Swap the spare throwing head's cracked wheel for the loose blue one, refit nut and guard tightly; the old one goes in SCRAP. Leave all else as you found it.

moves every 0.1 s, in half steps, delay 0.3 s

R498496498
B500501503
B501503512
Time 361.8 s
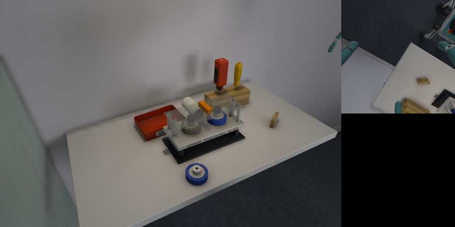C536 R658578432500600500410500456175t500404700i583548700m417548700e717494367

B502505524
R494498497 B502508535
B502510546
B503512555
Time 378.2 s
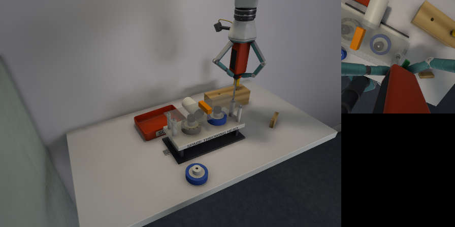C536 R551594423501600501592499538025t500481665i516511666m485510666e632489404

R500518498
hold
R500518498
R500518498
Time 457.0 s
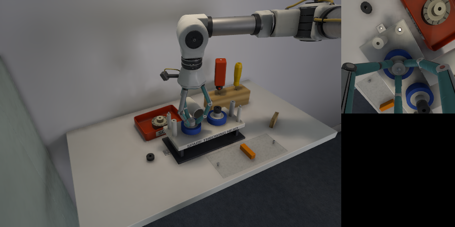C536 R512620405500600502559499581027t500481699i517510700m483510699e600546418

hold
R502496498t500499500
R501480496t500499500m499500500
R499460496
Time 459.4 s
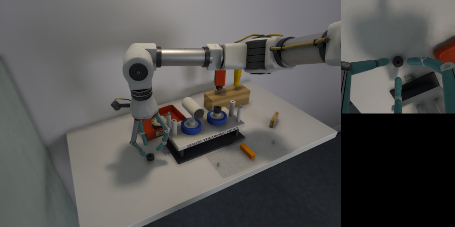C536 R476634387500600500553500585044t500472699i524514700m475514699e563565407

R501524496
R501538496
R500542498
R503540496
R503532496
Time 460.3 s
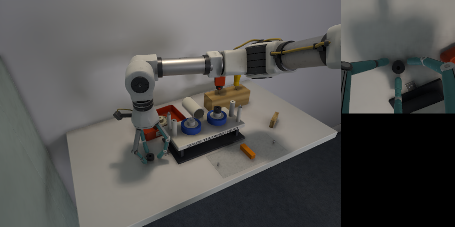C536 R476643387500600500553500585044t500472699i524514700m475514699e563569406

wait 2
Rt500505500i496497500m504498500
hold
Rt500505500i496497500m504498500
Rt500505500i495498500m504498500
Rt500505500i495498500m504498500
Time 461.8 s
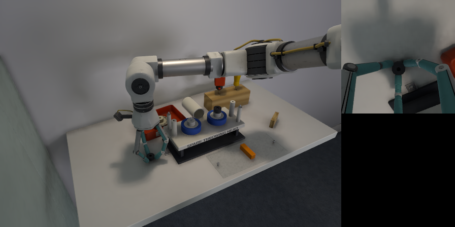C536 R476643387500600500553500585023t500482699i515509699m484509699e564569406

hold
R501480496
R501458496
R500426498
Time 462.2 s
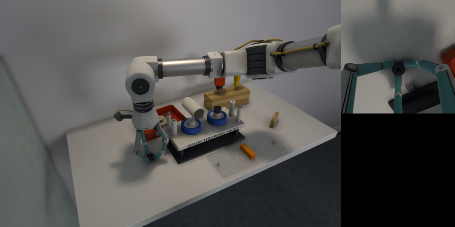C536 R476644387500600500553500585022t500483699i515509699m484509699e564569406

R502402498
R508382501500498500500e500464516
R518374505500494500500e505460519
R538378516498488500500
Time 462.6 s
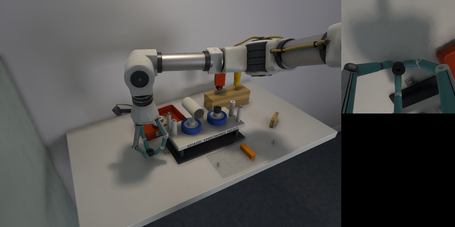C536 R476634387500600500553500585022t500483699i515509699m484509699e563565407

R561390525500482500500
R587416539500476498500
R604438546500470498500m512495496
R616462552500466498500
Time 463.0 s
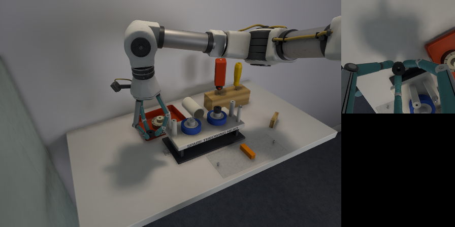C536 R481614390499600500549500587022t500483699i515509699m484509699e567558411

R618478552500466498500
R610496549500468498500
R593512540500474498500
R563526526498482500500
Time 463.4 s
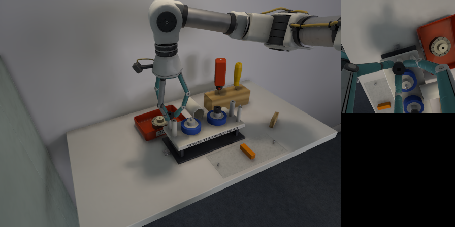C536 R499606399499600501532500595022t500484699i515509699m485510699e585549417

R532532513
R512524504
hold
hold
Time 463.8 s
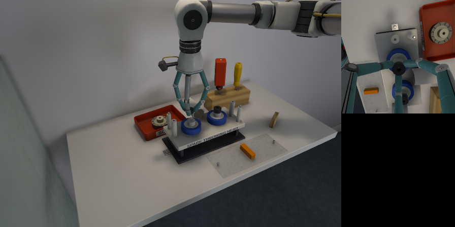C536 R512610404500600500520500598022t500484699i515509699m485510699e599542418

Ri487493496m511493496
hold
R501498496
R501500496502500500500
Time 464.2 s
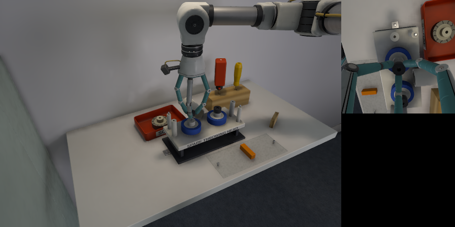C536 R512612405500600500520500598022t500484699i515509699m485510699e600542418

R501504494
R501506494502500498500
R501508494
R501508496
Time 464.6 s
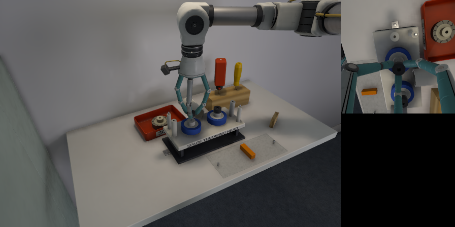C536 R512612405500600500520500598022t500484699i515509699m484509699e600542418

R502508498
R502508498
R502508498
R501506496
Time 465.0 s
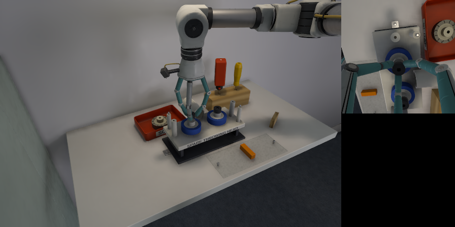C536 R512614404501600501520499598022t500484699i515509700m484509699e599543418

hold
Ri486492495m513494495
Rt500510497i484491494m515493494
Rt500511496i482490493m516492494
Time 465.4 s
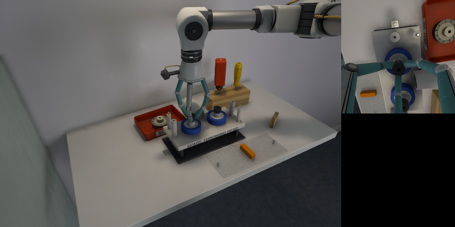C536 R512615404500600501520499598022t500484699i515509700m485509699e599544418

Rt500512496i482489493m517491494
hold
R500500498500510500500
R500500498500524500500
R500500498500546500500
R500500498502570502500
R500500498502598502500i481492493
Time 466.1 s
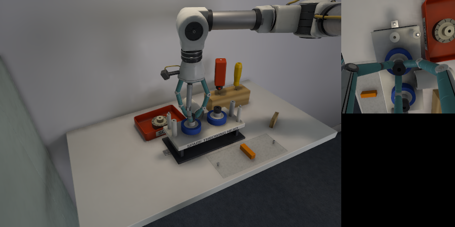C536 R512615404500600501525499597021t500484699i515509699m485510699e599544418

R500500498502620502500
R500500498500634502500i480494493m515488493
R500500500500640502500
R500500500500644500500
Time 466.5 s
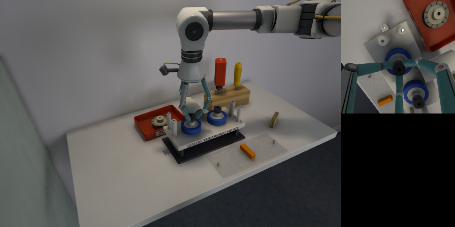C536 R512615404500600501568499574021t500485699i516507699m486511699e599544418

R500500498500644500500
R500500498500644502500
R502500498500636502500t501511497i480494493m515487494
R503500496500598502500
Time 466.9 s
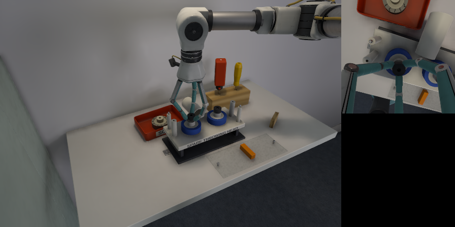C536 R512615405500600501600500502021t500485699i515508699m485511698e599545418

R501500496500554500500
hold
hold
Rt501512496i482491493m517491494
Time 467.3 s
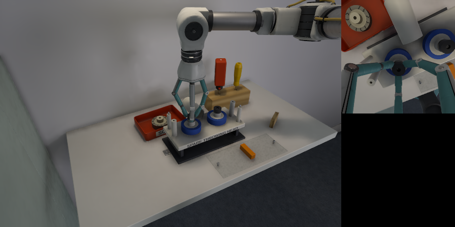C536 R512615405500600501583500444021t500484699i514509699m484509699e600546418

hold
Rt500493501i506503501m494503501
Rt500490502i509505502m491505502
Rt500490502
Rt500490502i509505502m491505502
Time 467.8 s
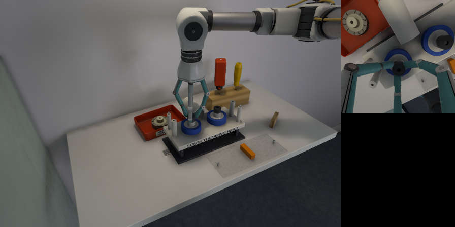C536 R512615405500600501581500441021t500484699i514510699m484508699e599546418

Rt500490502i509504502m492506502
Rt500490501i510504501m492506501
Rt500490501i510504501m492506501
Rt500490501i509505501m491506501
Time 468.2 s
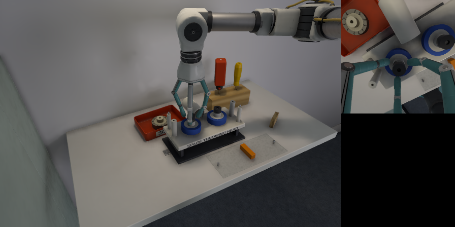C536 R512616405500600501581500442048t500470701i525517702m473514701e599546418

Rt500489501i509505501m491505501
Rt500491500i508504500m491505500
Rt500493499i507503499m493504499
Rt500493499i506503499m493504499
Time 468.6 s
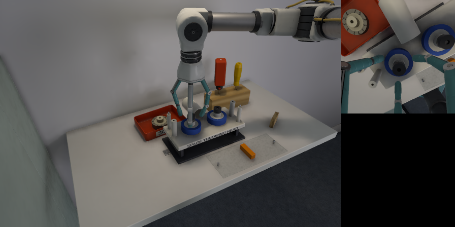C536 R512616405500600501581500442075t500456703i537522703m462522703e599546418

Rt500493499i506504499m493504499
Rt500493499i506504499m493504499
R505496497t500486497i513507497m489507497
R516496486m491505498
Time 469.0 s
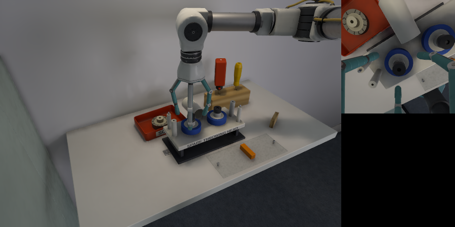C536 R512616405500600501581500442096t500446702i546527702m452527702e599546418

R532496476498500500500
R545496466
R554496462
R548498463
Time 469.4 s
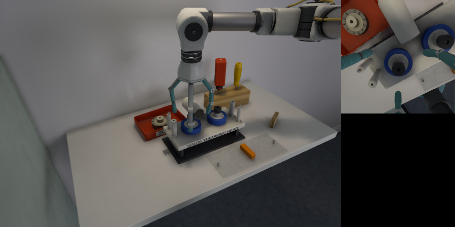C536 R513615404500600501581500442124t500431699i559534700m441534700e601545418

R541498470
R529498484
R524498500
R522498503t500501501
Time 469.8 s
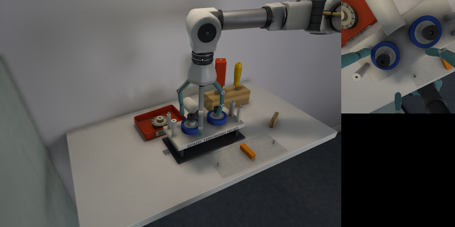C536 R521615399500600500581500442126t500431699i560534699m440534700e608539418

R526498504500500500500t500505501
R525498496t500507502
R524498489t500510501
R519498483t500513501
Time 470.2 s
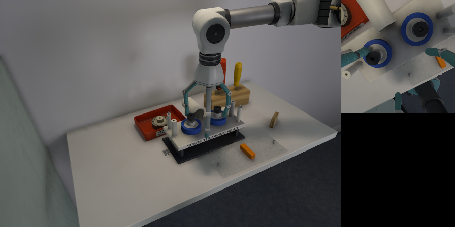C536 R525615398500600500581500442128t500428699i560534699m440534700e611534418

R516498476t500514500
R509498469t500513500
R501496468t500503500
R492496471t500490499
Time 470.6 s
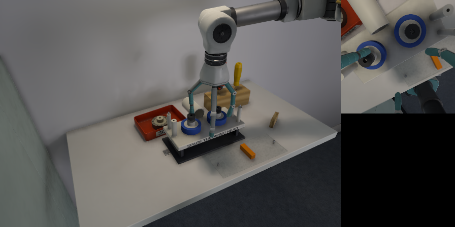C536 R529615398500600501581500441124t500434700i560534699m440534700e614531417

R489496476t500489499
R483498479t500481499
R478498485t500476498
R473498494t500474496
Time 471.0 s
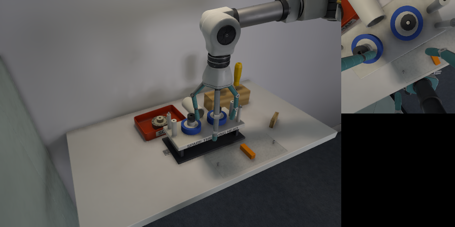C536 R529615394501600500581500441119t500440700i560534699m440534700e613532418

R469498504t500471495
R469498516t500472494
R479498521
R489498519t500511502
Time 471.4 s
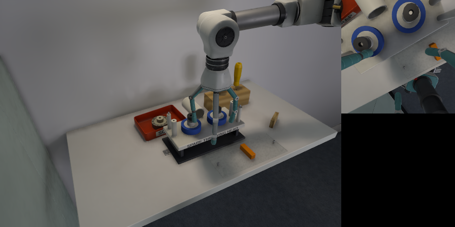C536 R527616390501600499582499442126t500431700i560534699m440534700e609537418

R493496517t500520504
R497496518t500519504
R504496517t500510502
R512498516t500506501
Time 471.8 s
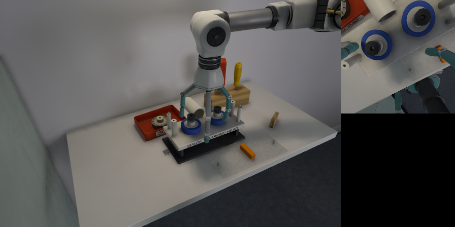C536 R523616394500600500581500442136t500415697i560534699m440534700e608539418

R518498515t500507501
R521498509t500509501
R524498504t500510501
R525498494t500511501
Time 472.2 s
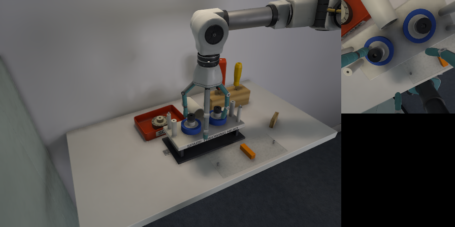C536 R523616397500600500581500442127t500429699i560534699m440534700e610537418

R526498488t500511500
R521498479
R516498472t500508500
R509498469t500501500
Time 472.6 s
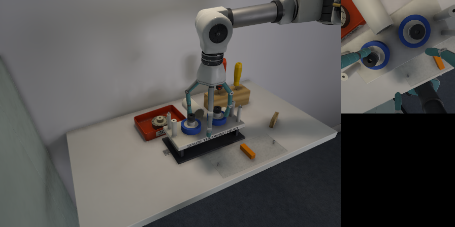C536 R527616399500600501581500441125t500431700i560534699m440534700e613532418

R501498468t500493500
R493496469t500485500
R484496471t500480499
R475498476t500476497
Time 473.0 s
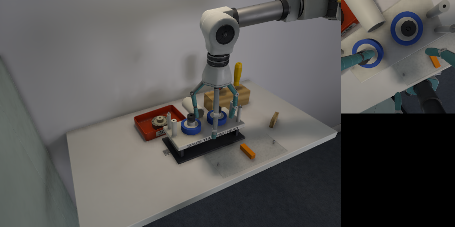C536 R530616396500600501580500441121t500439700i560534699m440534700e614531417

R470498483t500472495
R466498495
R465498503t500474495
R467498515t500477494
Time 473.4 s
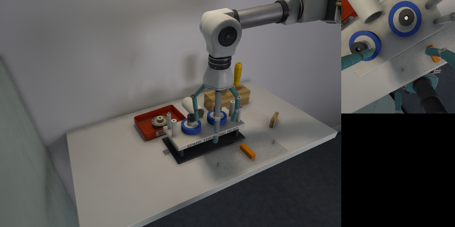C536 R529616392501600500581499441123t500435701i560534699m440534700e612535418

R479498521t500491496
R489498519t500513502
R493496517t500518504
R497498518t500515503
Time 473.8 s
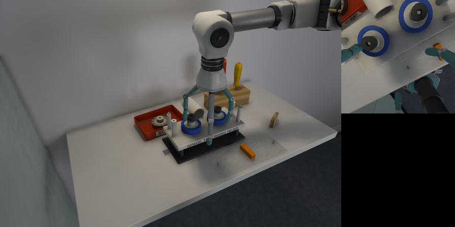C536 R524616392501600500581500442140t500410695i560534699m440534700e608539418

R504498517t500507502
R512498516t500506501
R518498513t500508502
R521498507t500509501
